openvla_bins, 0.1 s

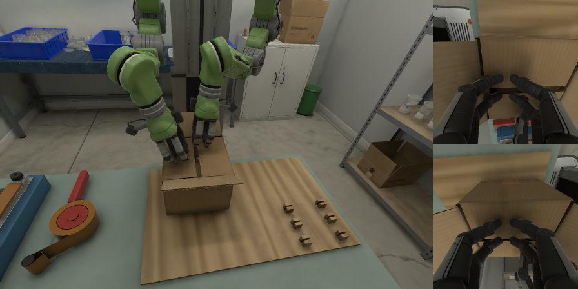R -105 29 590, 27 72 64, -16 -62 76, 12, tips 19 -14 146, 18 15 147, -18 14 146, -18 -14 147. L -51 -12 655, -20 84 51, 18 54 -82, 10, tips 19 14 146, 18 -12 146, -18 -14 147, -18 14 147. Base. Camera 1365, 7 -78 -62

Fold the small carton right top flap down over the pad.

127 130 125 128 128 128 24 128 128 128 128 128 128 128 128 128 128 128 128 124 128 129 125 132 120 29 128 128 128 128 127 128 128 128 128 128 128 128 128 128 128
